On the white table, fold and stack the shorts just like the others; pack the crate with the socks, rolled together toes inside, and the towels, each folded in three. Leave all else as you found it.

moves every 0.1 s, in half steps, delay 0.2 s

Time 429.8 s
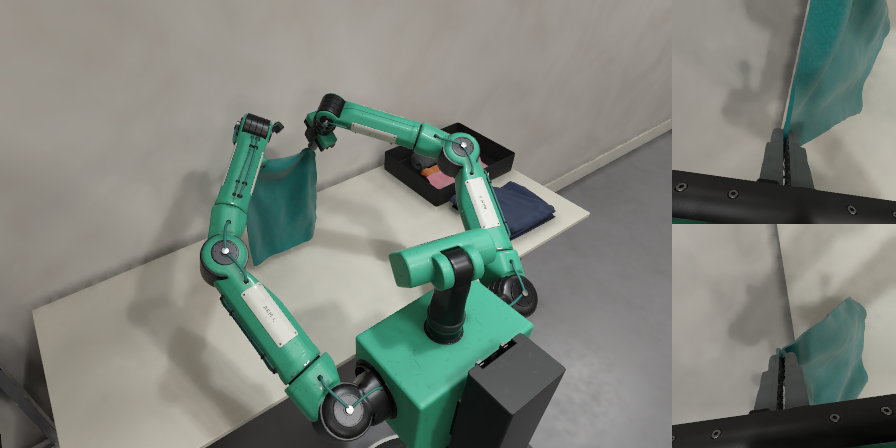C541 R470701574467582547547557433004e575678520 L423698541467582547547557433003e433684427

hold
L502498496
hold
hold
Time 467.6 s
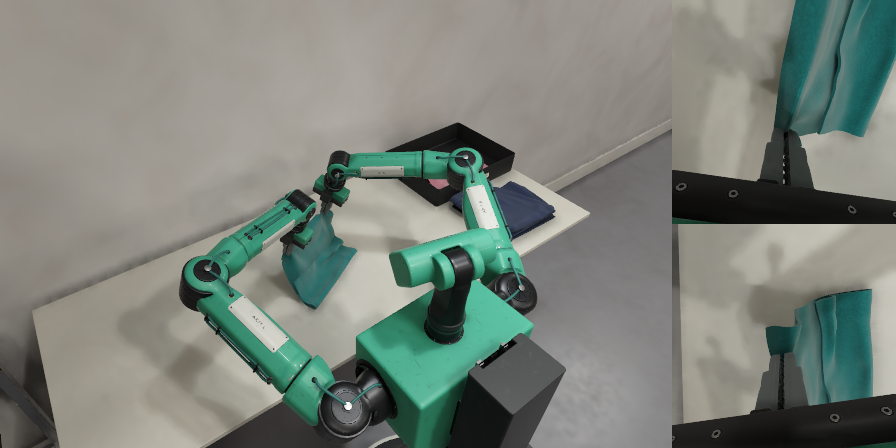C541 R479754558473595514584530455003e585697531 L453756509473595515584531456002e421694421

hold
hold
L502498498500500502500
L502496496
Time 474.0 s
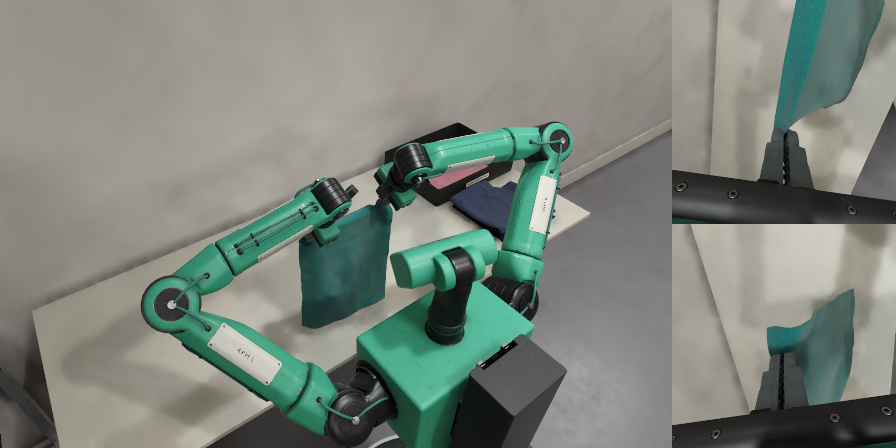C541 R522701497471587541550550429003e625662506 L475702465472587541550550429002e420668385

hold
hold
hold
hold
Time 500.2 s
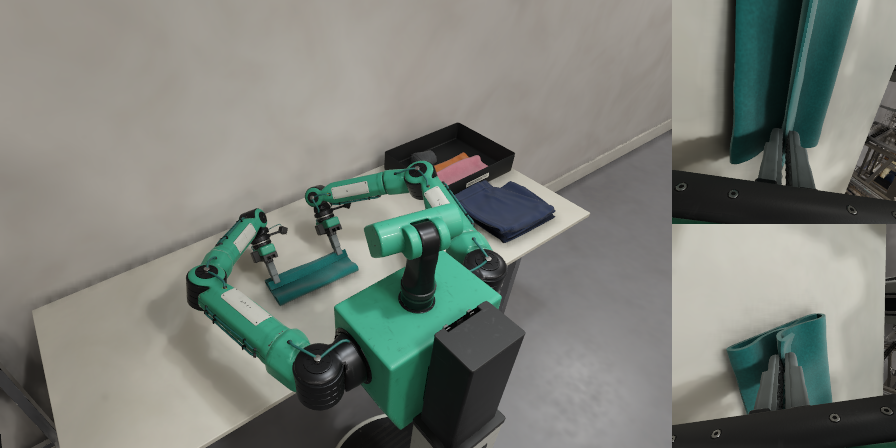C541 R490793545533577445540436435004e559722553 L440793511534577445540436435005e409730451

hold
hold
R500498500500500500510 L500498498500500500506
R502498498500500500507
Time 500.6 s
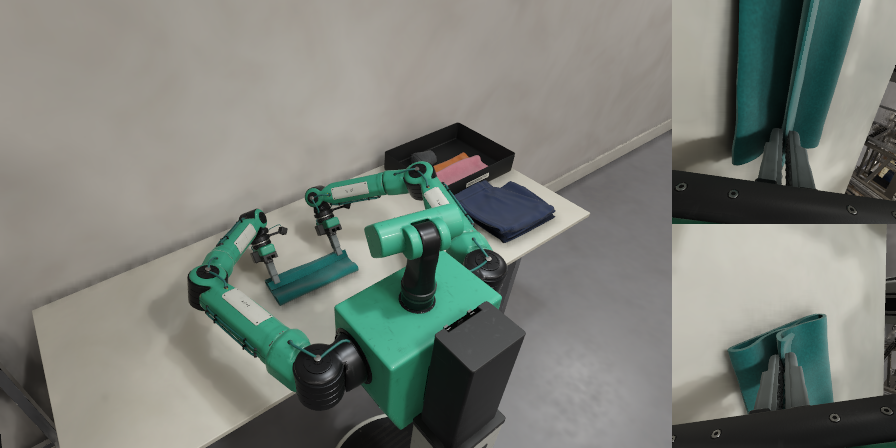C541 R490792544533577445540436434004e559722553 L440793511534576445540436435005e409731451

hold
hold
R500498498500500500506 L502498498500500500506
hold
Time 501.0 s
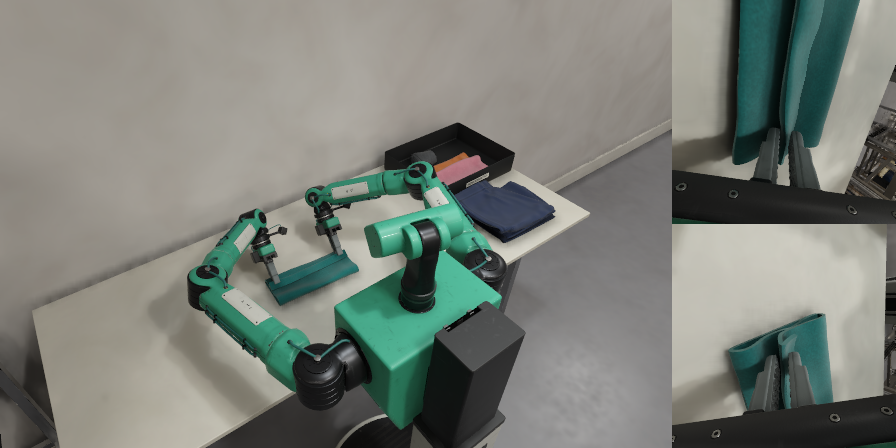C541 R490792544533577445540436434011e559722553 L440793511534576445540436435011e409731450

hold
hold
L500498498502500500500
R498496502506500502500 L498498502508500504500
R496496506512500507503 L496498506512500507503
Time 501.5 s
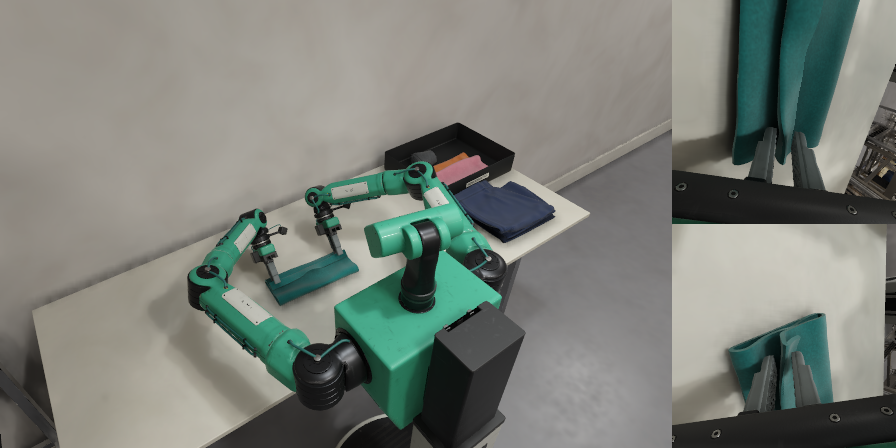C541 R490792544533577445540436434017e559722553 L440793511534577445540436435017e409731450

R493496510513500509500 L493496510513500509500
R493498514513500509500 L491496513513500509500
R491498517513500509500 L489496515513500509500
R489498517513500509503 L489496517513500509503e502486500
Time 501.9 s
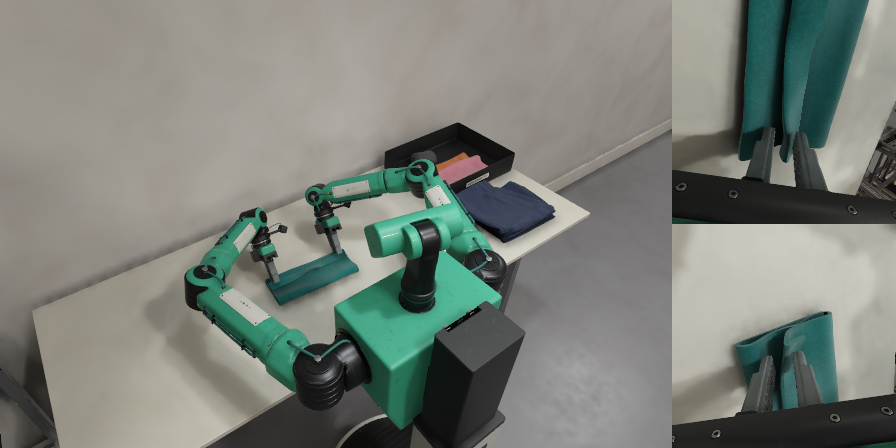C541 R489792547529583452543444429020e560719553 L439793513529583452543444429020e408728449

R489496515515500509500 L491496515515500509500e500484500
R491496515515500509500 L491496515515500509500
R491496517515500509500 L489498515515500509500
R489498517515500509500 L489498519513500509500
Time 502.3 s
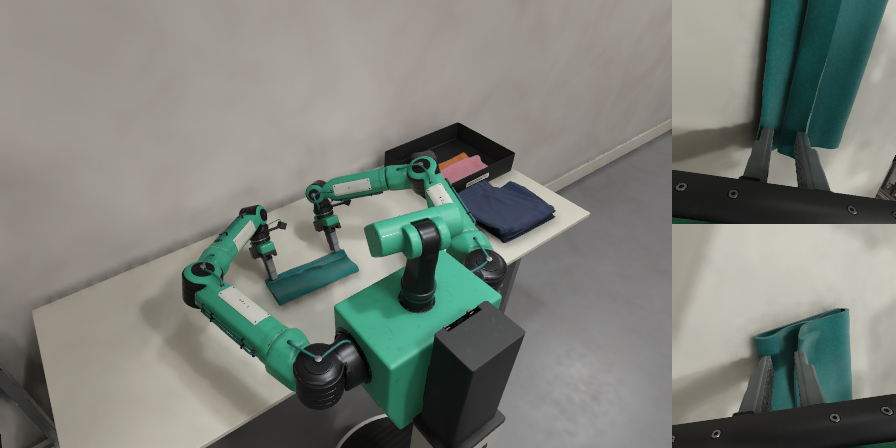C541 R486792550524588460546453425023e561717553 L437793516525588460546453425023e407726448

R487498517513500509500 L489498519513500509500
R487498519513500509503 L489496519515500509503
R489496519515500509500 L487496517515500509500
R489496517514500507500 L487496517513500509500
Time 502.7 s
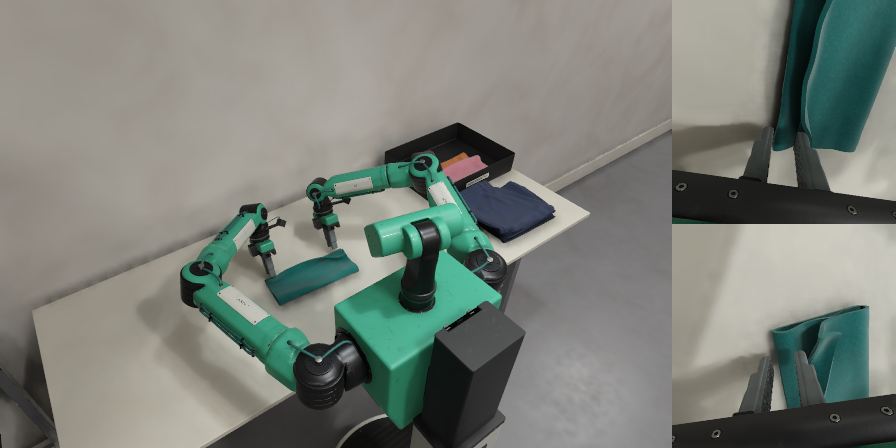C541 R483792555518594470549465420026e562715553 L434793521518594471549466420026e406723447

R493496510508500504500
L498498504
hold
hold
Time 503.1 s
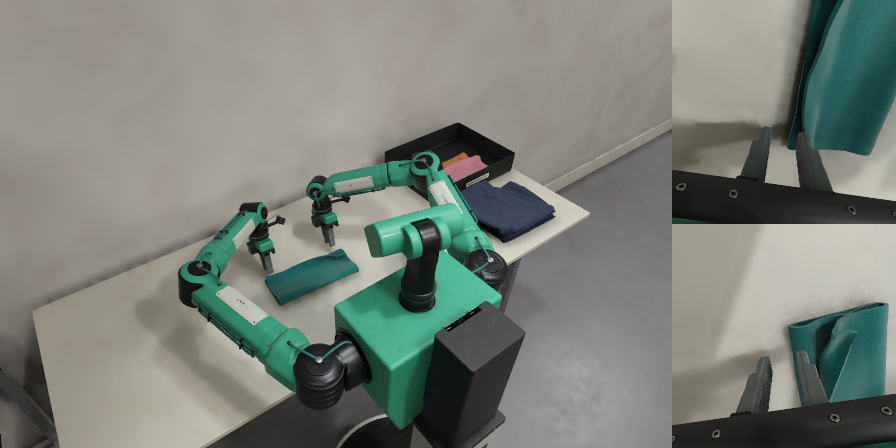C541 R482791557515596476550472418026e563713553 L432792524514596476550472418026e406723447

hold
hold
R500488498502486504500 L502490496502486504500
R500478498503472508500 L502484496503474508503e496484494
R502470494503466510500 L502480494503468510500e495482490
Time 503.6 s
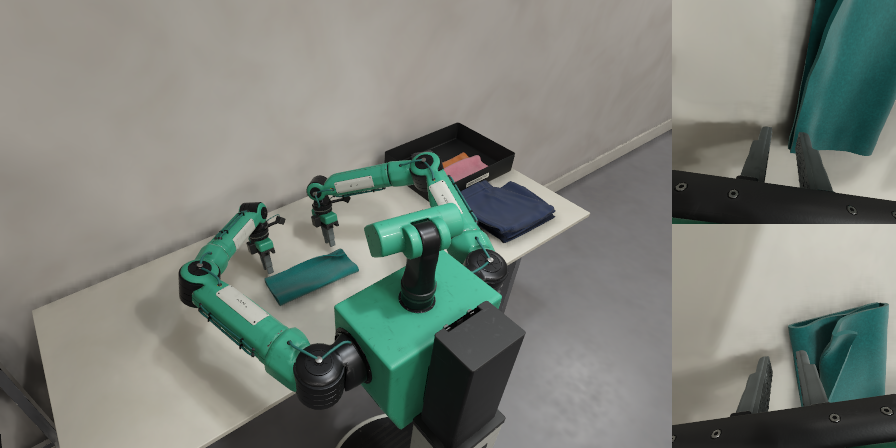C541 R482791557515596476550472418026e563713553 L432793524515596476550472418026e406723447

R504472492503468512503 L504482492503466510500e495484490
R505476490503468510500 L506486494503466510500e495486488
R503482490503466510500 L504488494503466510504e497484492
R505484486501464510500 L504490492503466508500
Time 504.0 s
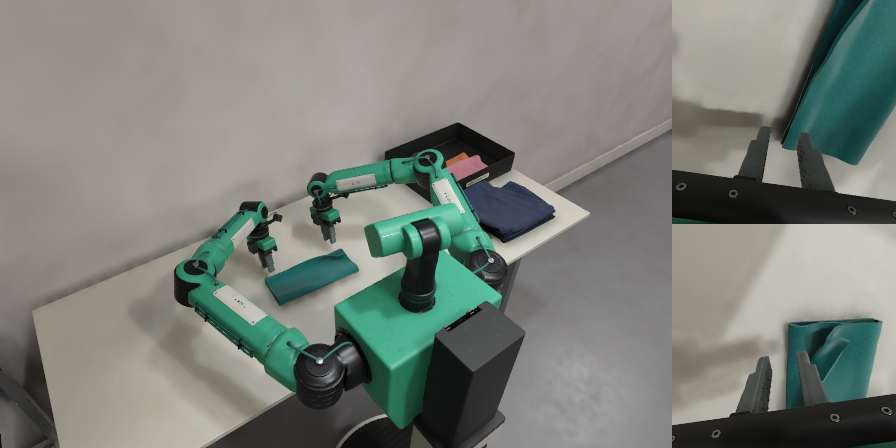C541 R482786557512598482570479432029e566710553 L433789523512598482571479433029e404718443

R507486482501464508500 L507490488503464508500
R510486477503464508500e510492501 L509492487504462506500
R512488473503464508500e512486499 L509492485502462506504
R516488471501464508500e516492501 L509494485501464508500
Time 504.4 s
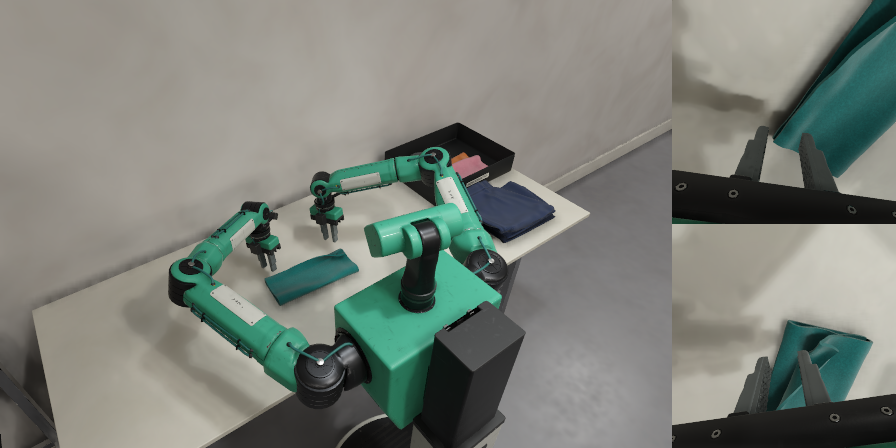C541 R483783554510599487587485453029e570708553 L434787521510599487587485453033e402715440

R516490469501462508500 L513494485503464508503
R516490469503462508500 L513494483503464508500
R516492467504464506500 L511496481504464506500
R514494469501464508500 L509496483502464506500e499486492
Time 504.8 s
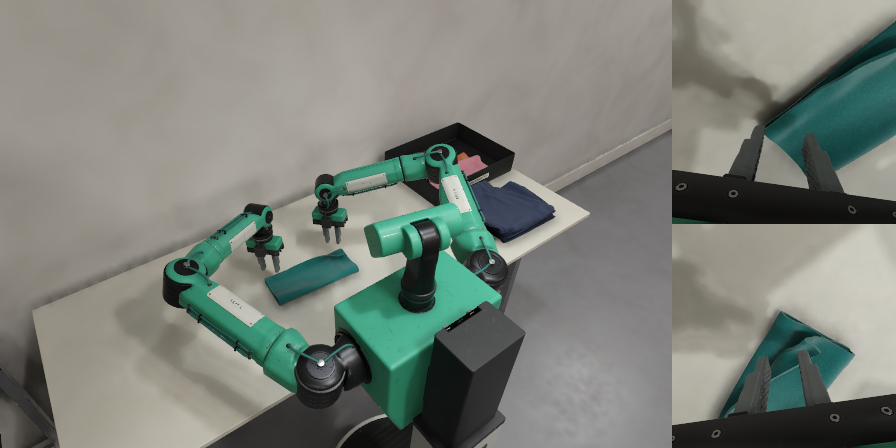C541 R486781549507599491596490474029e573707553 L435787519508599491596490474040e401712438

R514496471501464508500 L511496485502462506505e500484494
R516498473502464506500 L511498485502464506500e500486494
R514500473502464504500 L511500483504464504500e497490490
R512504473504464504500 L511502483504464504500
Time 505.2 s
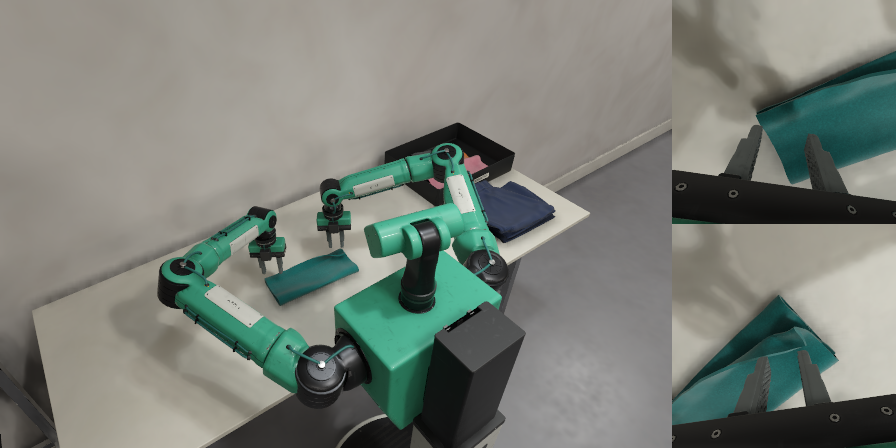C541 R489781542504600495600497504029e579706554 L438786515504600494600496504045e400708435

R514506473504464504500 L511504481504464504505
R514508473504464504500 L511506483504466504500
R512508477502466502500 L511504485504464502500
R509510483502466502500 L509504489504464502500
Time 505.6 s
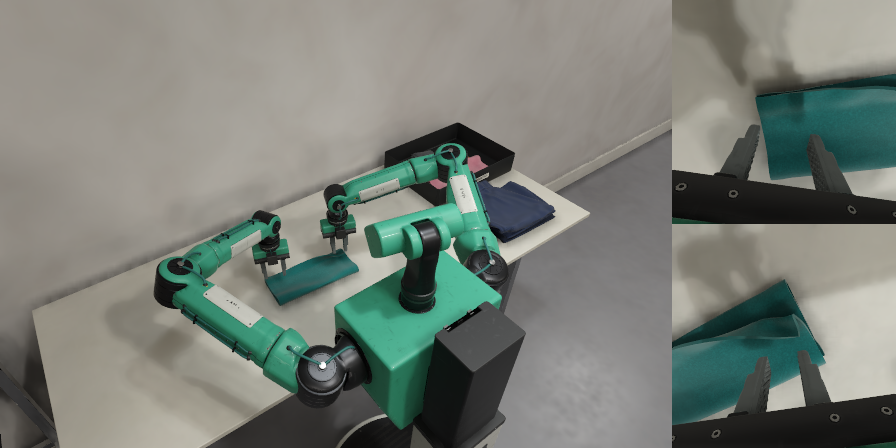C541 R492782536502600498595499530029e581707554 L440787512502600498595499530050e399706432

R507512488502466504500e502504502 L507506488502468502500e502492498
R502516494502478504500e498502500 L504506492502480502500
R500518498e494510502 L504506494500492502503
R500524500 L502506494
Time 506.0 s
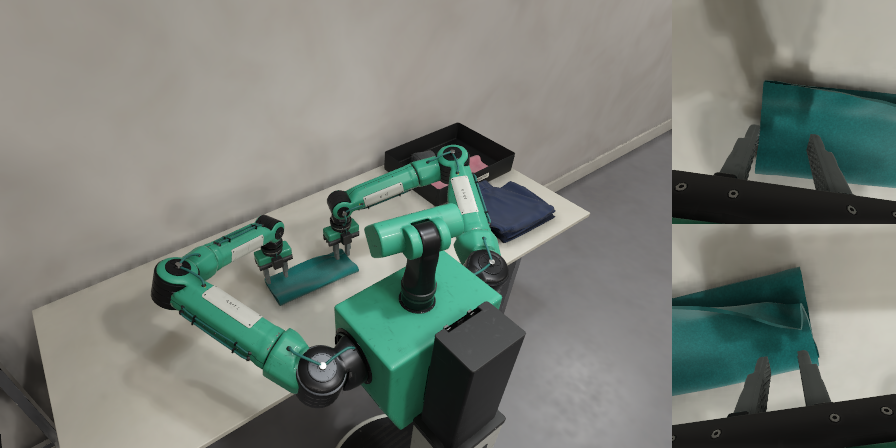C541 R493784534500600499587500550029e582708554 L441788510501600500587500550050e399705432

R500526500 L502506496500500500500
R500524500 L502506496
R498516502 L502504496
R496508506 L502504496
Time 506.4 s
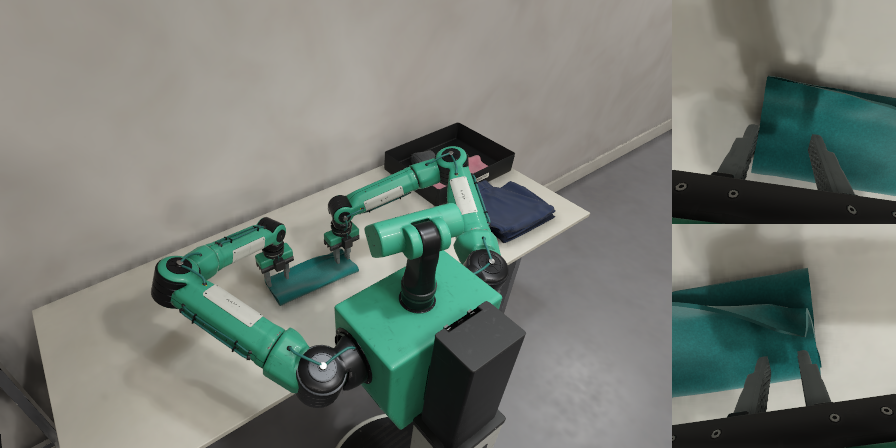C541 R493790534500600500585501553029e581711555 L442790509500600500585500553053e399705432

R493502510 L502506496
R491500515
R487500519
R485500523
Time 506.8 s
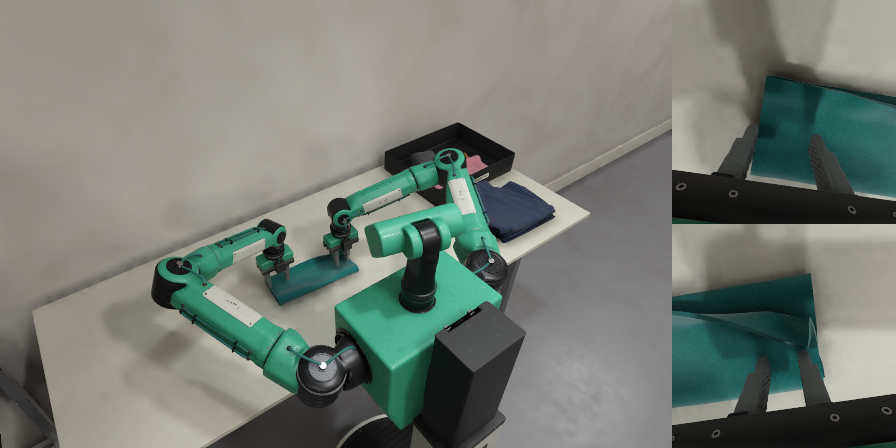C541 R492792535499600500585501553029e580712555 L442791509500600500585500553053e399706432

R485500523
R487498523
R487498523
R485498523
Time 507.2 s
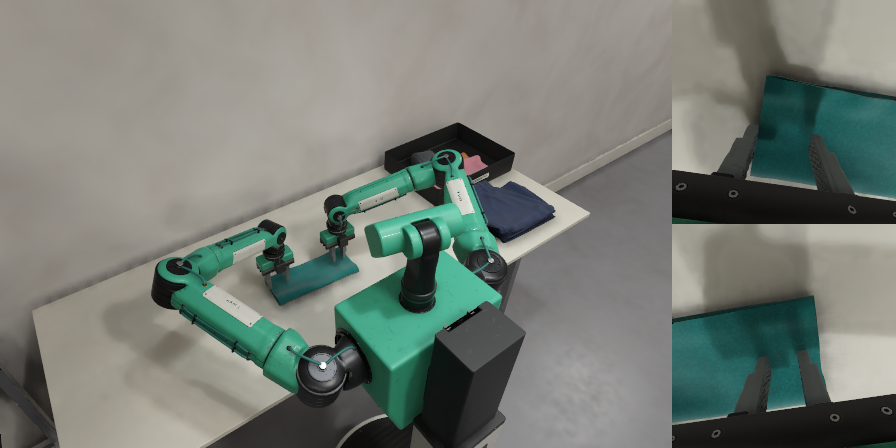C541 R489792540500600500585501553029e578713555 L442792508500600500585500553053e399706432

R485498523
R487498523
R487498523
R489496521
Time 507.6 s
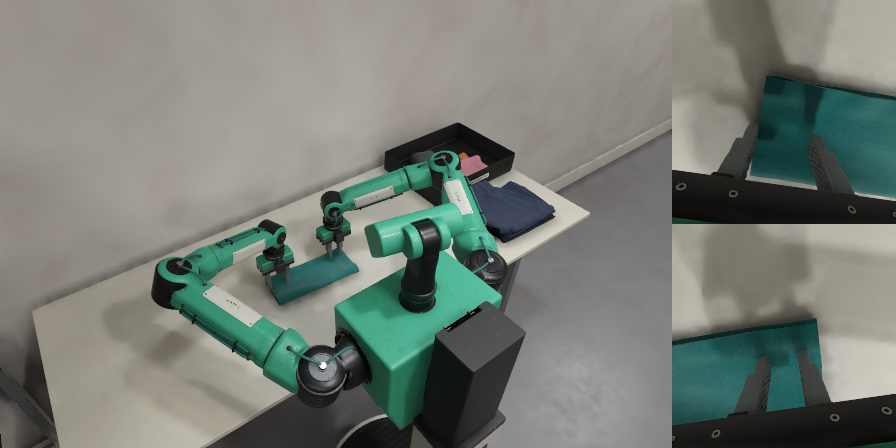C541 R485792546500600499585501553029e576714555 L442792508500600500585500553053e399706432

R489496517502500500503
R491492511
R494490508500500500505
R496484506500500500500e490490497
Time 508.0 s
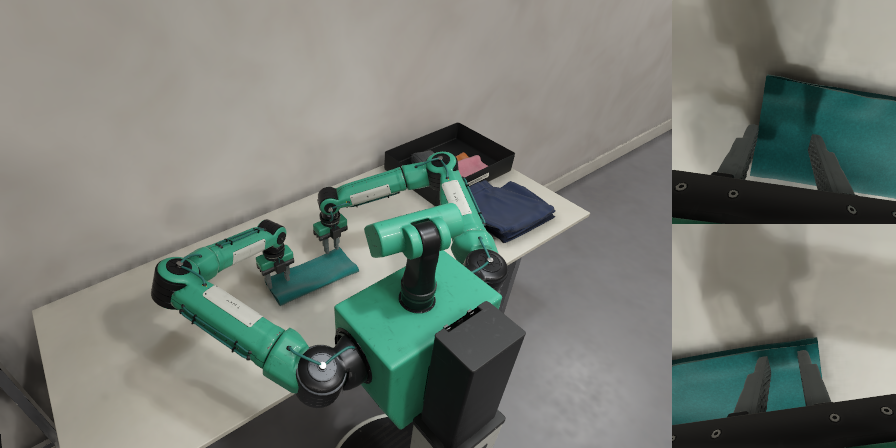C541 R483792550500600500585501553029e574715555 L442792509500600500585500553053e399706432

R498484504
R500488502
hold
hold
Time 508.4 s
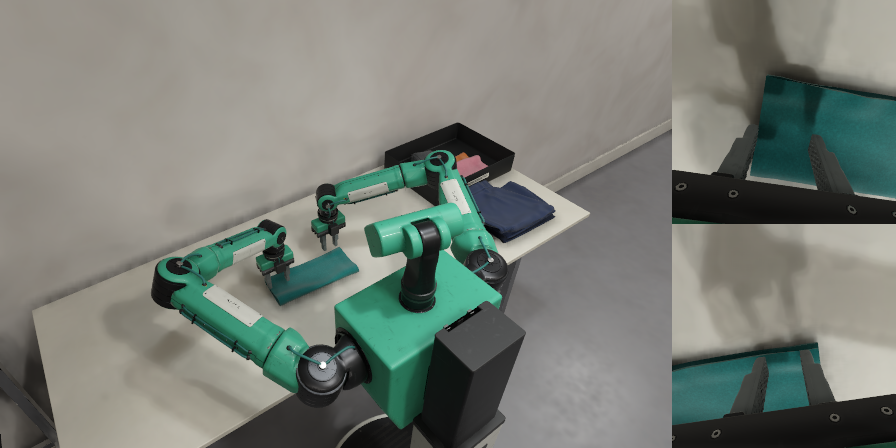C541 R482789552500600500585500553034e573713555 L442791508500600500585500553053e399706432

R500498498
hold
hold
hold
R500498498
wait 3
R513498483500500500505 L502498498
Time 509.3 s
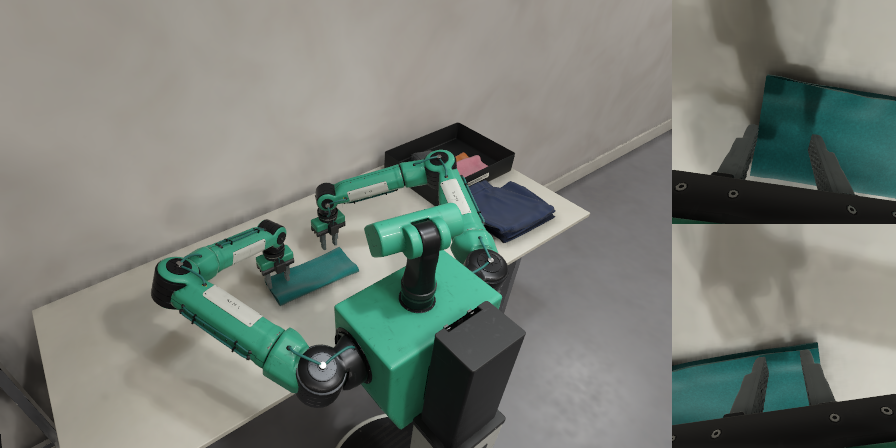C541 R481789552500600500585500553034e573713555 L442792508500600500585500553053e399706432

R524498469500500500509 L504500498
R528498464 L506500500
R524498465500500500505
R522500469 L504500500
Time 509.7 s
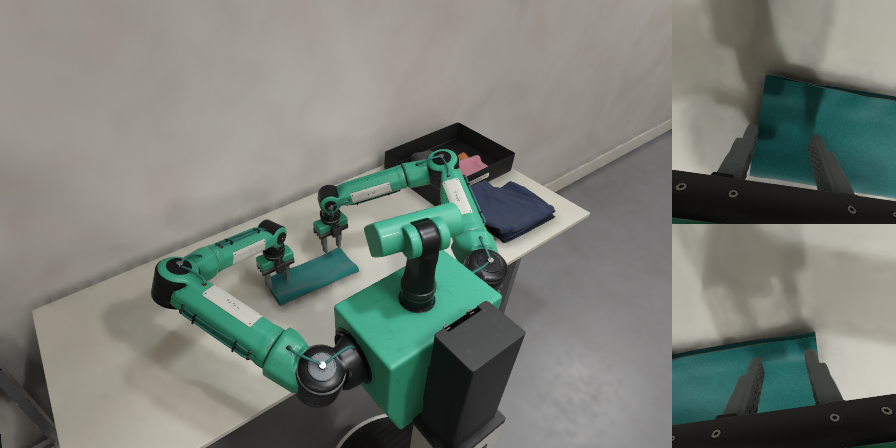C541 R484789548500600500585500553043e575712555 L443792509500600500585500553053e399706432

R520502473500500500504 L504502498
R517504477 L504502498
R513504481 L502502498
R511508483 L502504500
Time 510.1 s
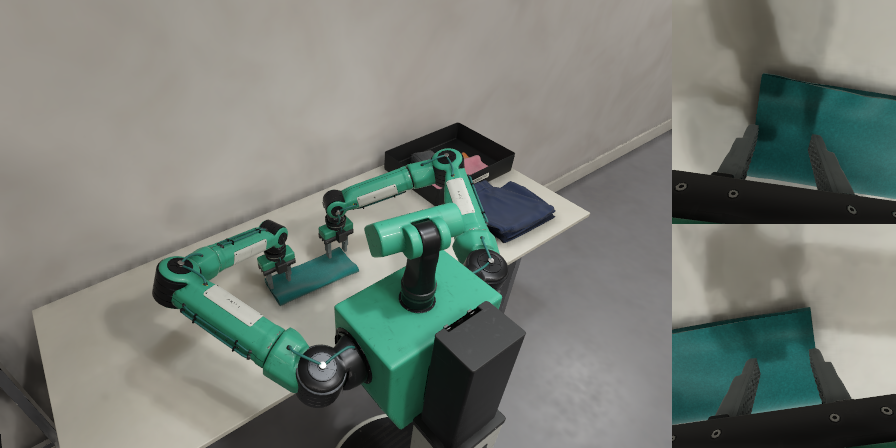C541 R489790542499600500585500553052e579712555 L443792509500600500585500553053e400706433

R509512485 L502508500
R509518489 L502512498
R506518492 L502514498
R504516494 L500512498
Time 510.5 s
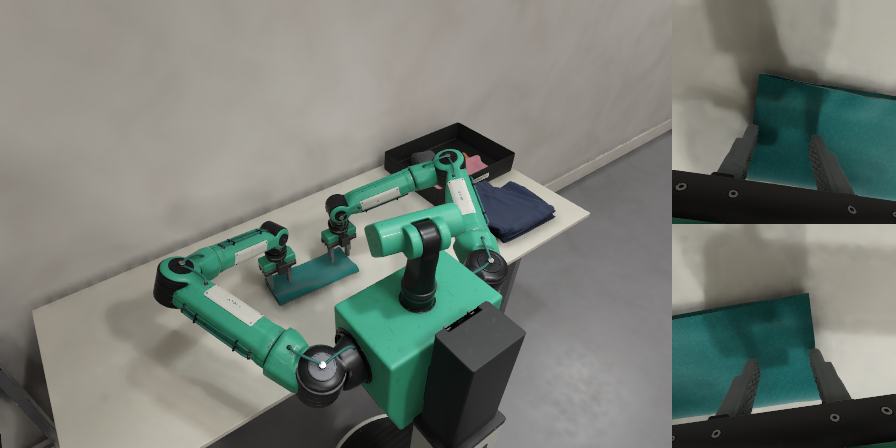C541 R491792539500600500585500553052e580713555 L444794509500600500585500553053e400707433

R500514496 L500510498
R500512498e490502499 L500510498
R500510498 L502510498
R500508498 L500510498500500500497
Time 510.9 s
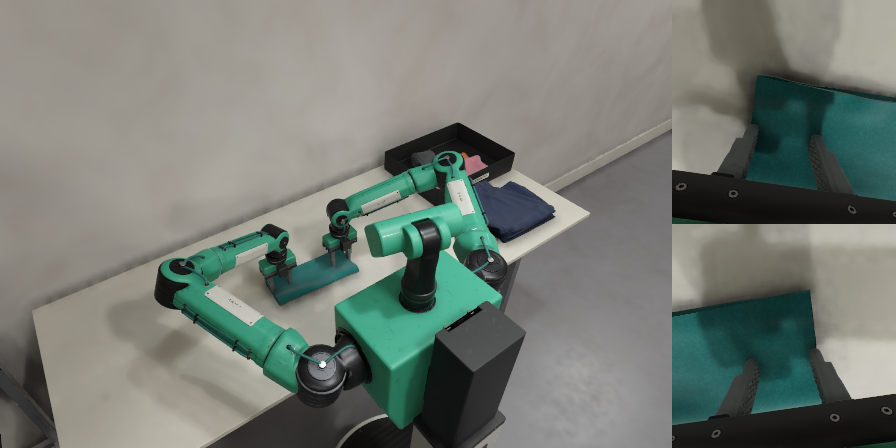C541 R491796539500600500585500553052e580714556 L444797509500600500585500553053e400709434

R502508498 L500508498500500500496
R502506498 L500506498
L500504498500500500503
hold
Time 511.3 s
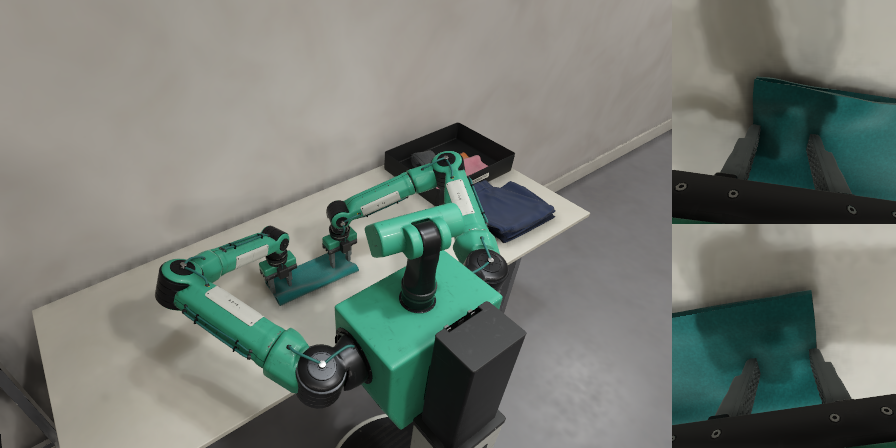C541 R491797539499600500585500553052e579715556 L444798509500600500585500553049e400710434

hold
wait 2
R500504498500500498493 L502504500500500500493
R498504496500500498490 L504504500500500500490
R496504496 L504504500
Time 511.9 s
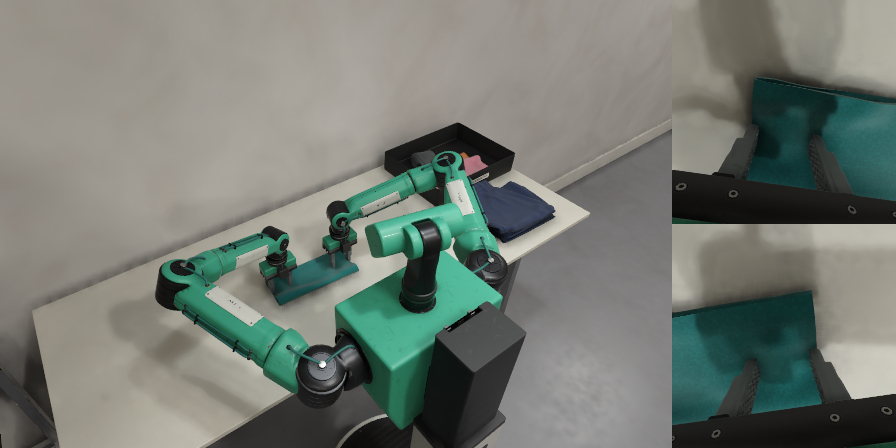C541 R491797539499600500585500553050e579715556 L444798509500600500585500553052e400710434

R496504496500500500493 L504504500500500502493
R496504496 L506504502
R496504496500500500495 L506504500500500500495
R496504494 L506504502
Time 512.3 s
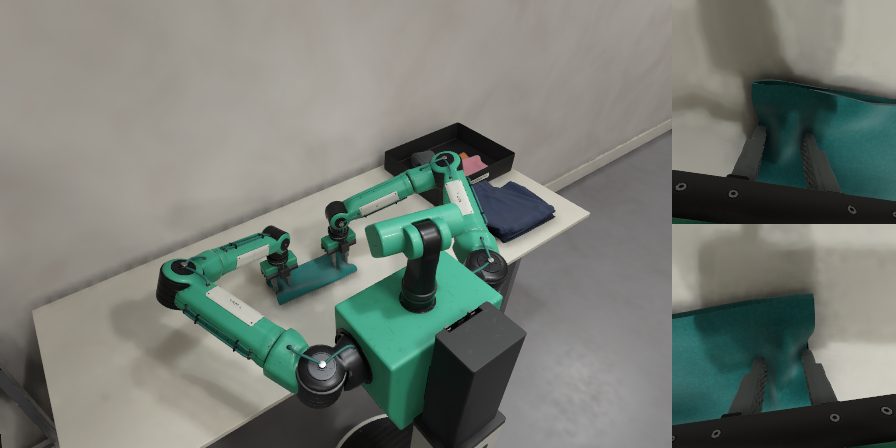C541 R490797538500600500585500553036e578715555 L445798510500600500585500553036e400710435

R496504494500500500495 L504504500500500500494
R496504494 L506504502
R496504496500500500494 L506504500500500500495
R496504496 L508504501
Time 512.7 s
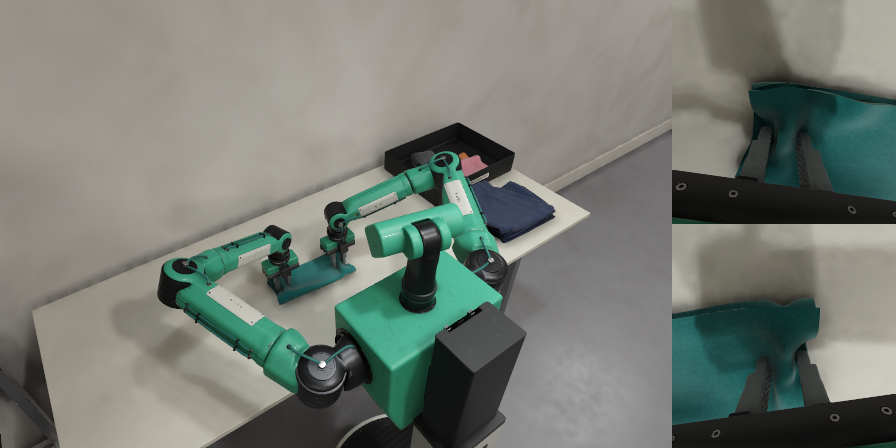C541 R489797537499600500585500553027e577715555 L446798510500600501585500553026e401710436

R496504496500500498494 L506504500500500500494
R496504494 L506504502
R496504494500500500494 L506504500498500502494
L506504500
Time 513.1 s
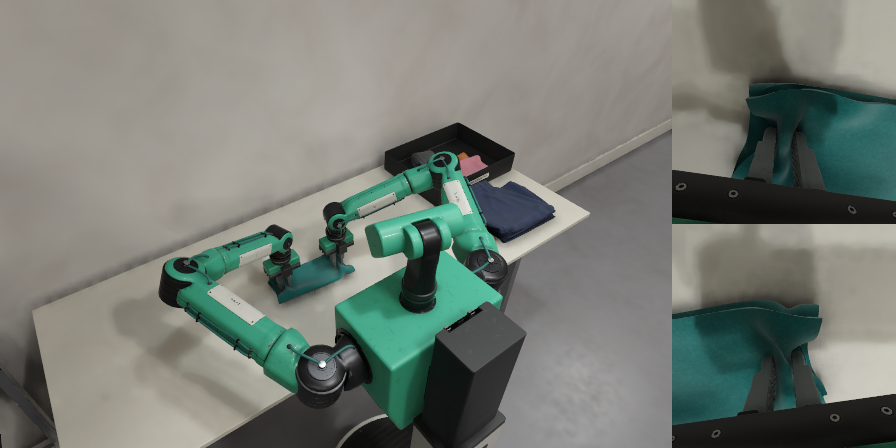C541 R488797537500600500585500553017e575715555 L447798511500600501585499553017e401710437

R498504496500500500493 L506504500500500500493
L504504500500502500493e504502506
R500504498500500500504 L502506498500502500503e504498504
R500504498 L502504498500500500500
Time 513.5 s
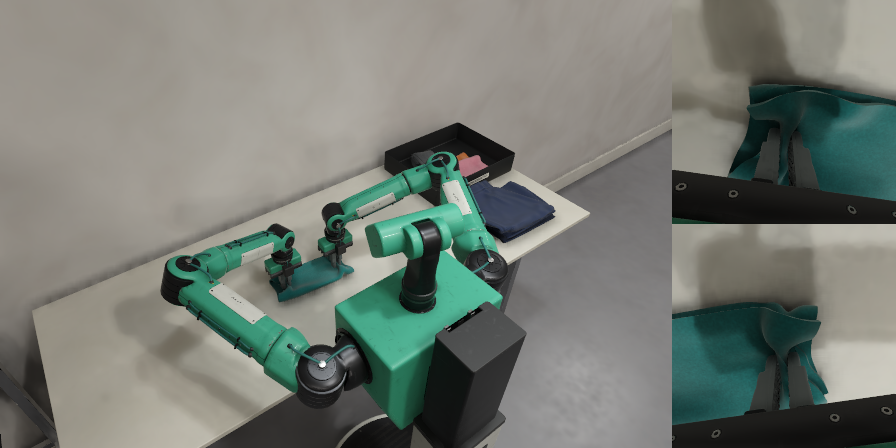C541 R487797536500600500585500553009e575715555 L448798512500600500585500553009e402710438

hold
hold
R500500500 L500498498
hold
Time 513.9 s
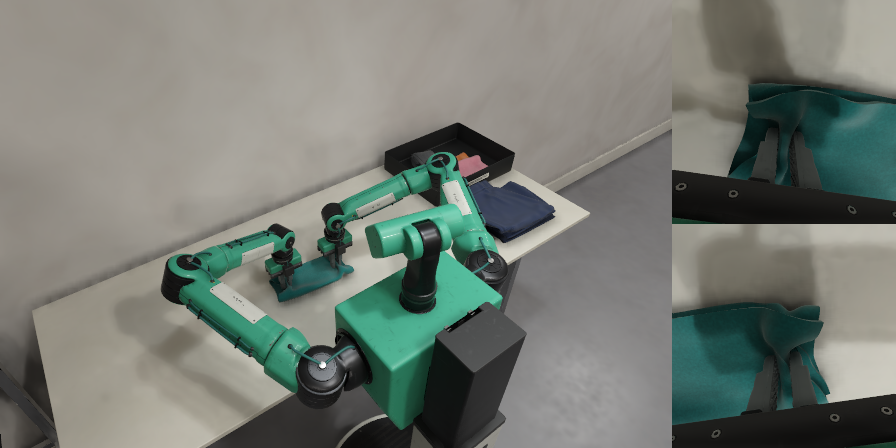C541 R487797536499600500585500553014e575715555 L448798512500600500585500553013e402709438

R500500498
R500500498500500500497
R500500498500500500496
R502502498500500500496 L500502498500500500493
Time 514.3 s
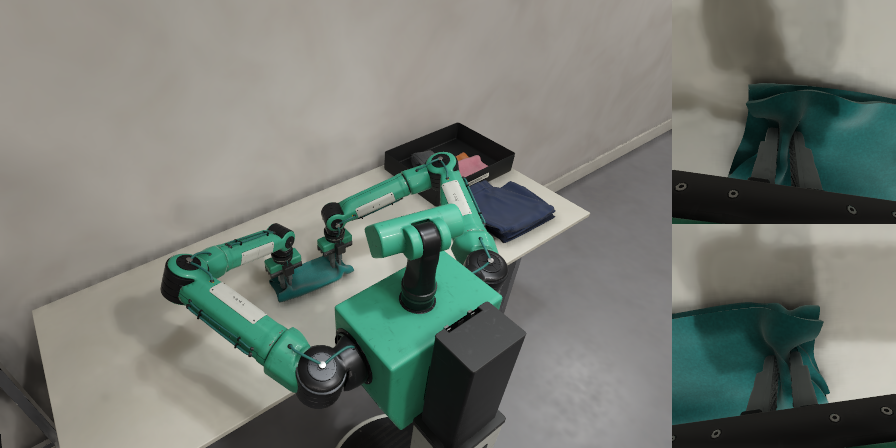C541 R487797536500600500585500553012e575715555 L448798512500600500585500553013e402709438

R502504498 L502504498500500500493
R502504498500500500495 L502504498500500500495
R502504498500500500495 L500502498500500500495
L500502498
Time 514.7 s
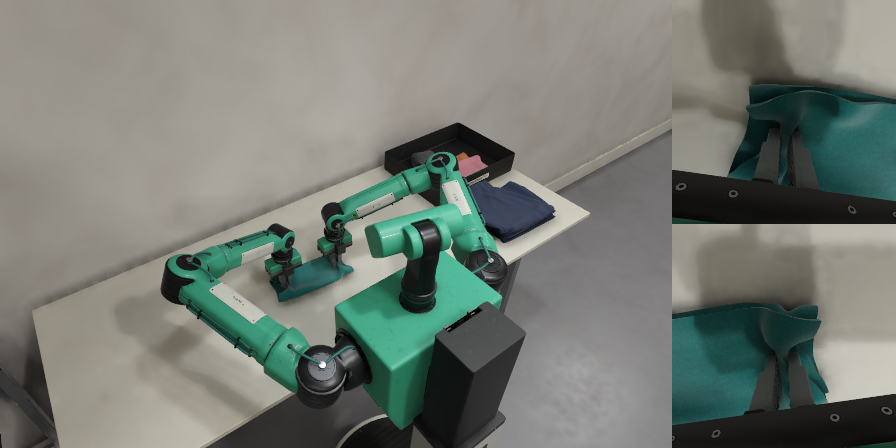C541 R487797536499600500585500553009e575715555 L448798512500600500585500553008e402709438

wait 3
R502498498 L500498498
R502494498 L500494498
R502488498 L500488498
R502482498 L498482498
R500478500 L498478496
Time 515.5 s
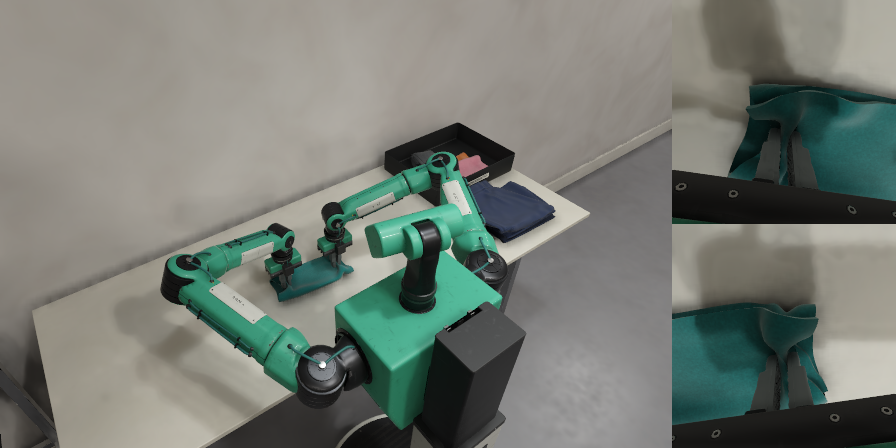C541 R487796536499600500585500553009e575715555 L448798512500600500585500553008e402709438

R502476500 L500476496
R502472500 L500472498
R502468502 L500468500
R502462504500498498500 L500462500
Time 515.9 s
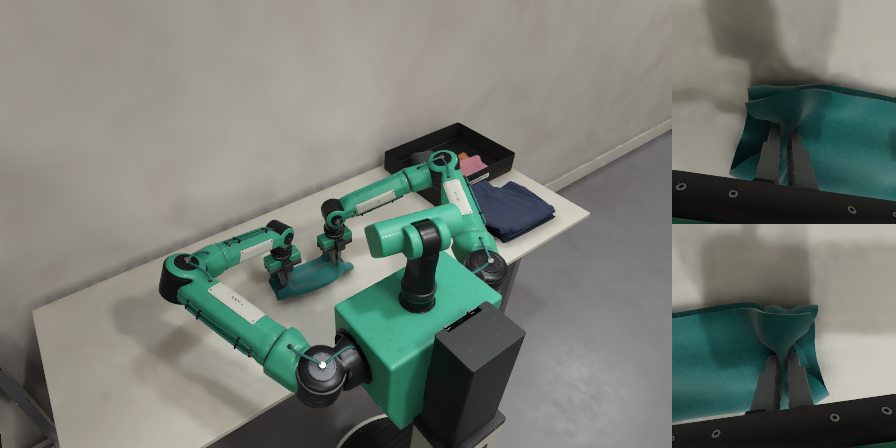C541 R487792536499600500585501553009e576712555 L448793512500600500585500553008e402707436

R502458506 L498458500500498500500e504478496
R501454508 L498454502
R501452508500498500500 L498452504
R503452510 L498452504500498502500
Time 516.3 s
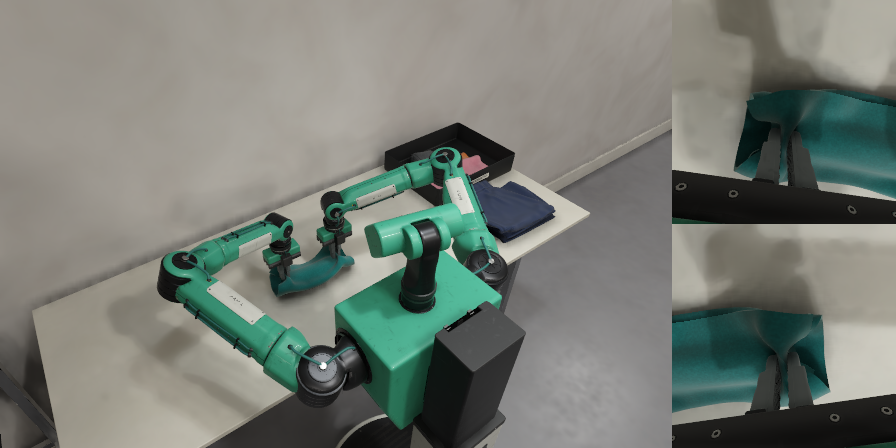C541 R487784537500600500585500553009e577709554 L447785512500600500584499554008e402702435

R501456510e500476494 L498456502
R501472508e498484496 L498472500
L498488498
L498498498
